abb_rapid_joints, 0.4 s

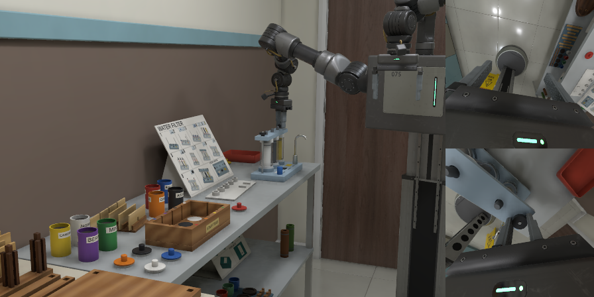R joints 152 60 57 105 59 19 111, -64 -698 205, 0 0 -100, -34 -94 0, 29. L joints 142 10 -116 105 -61 46 -160, 452 80 407, 0 0 -100, 26 -97 0, 110. Torso joints 803. Base. Camera 1994 758 528, -74 -65 -17, -66 75 0
T_ROB_R: MoveAbsJ [152.2,60.3,57.2,105.0,58.7,18.7,110.7], vmax, fine, tool0;
T_ROB_R: g_MoveTo 28.8;
T_ROB_L: MoveAbsJ [142.2,9.5,-116.1,104.8,-60.6,45.6,-159.8], vmax, fine, tool0;
T_ROB_L: g_MoveTo 110.0;
Set_torso [803.1];
Set_base [0.0,0.0,0.0];

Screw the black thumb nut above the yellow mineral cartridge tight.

T_ROB_R: MoveAbsJ [155.5,59.3,57.2,105.2,55.1,19.5,159.4], vmax, fine, tool0;
T_ROB_R: g_MoveTo 38.8;
T_ROB_L: MoveAbsJ [142.3,9.5,-116.1,104.8,-60.6,45.7,-159.8], vmax, fine, tool0;
